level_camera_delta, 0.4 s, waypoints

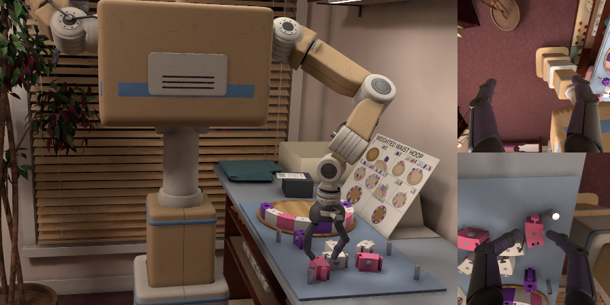R 269 554 1198, 0 100 0, -99 0 -13, 42, tips 0 -29 145, 0 29 146. L -455 101 1562, 0 100 0, 98 0 21, 126, tips 0 75 146, 0 -74 147. Base. Camera 1390, 1 23 97, 100 -4 0

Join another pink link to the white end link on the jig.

R500523499500500500489t500508500i500491500 L500500500 B500500500
